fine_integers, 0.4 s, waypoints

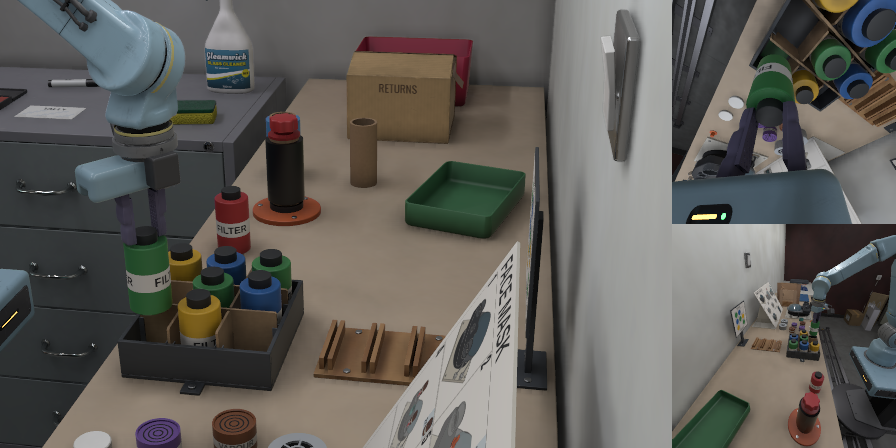R 480 -32 180, 1 0 -100, 65 76 1, 26. Camera 864 -1003 643, -16 90 -41, 99 17 -1
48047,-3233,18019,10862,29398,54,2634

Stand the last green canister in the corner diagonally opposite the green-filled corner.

48036,-3233,15768,10865,29393,52,0
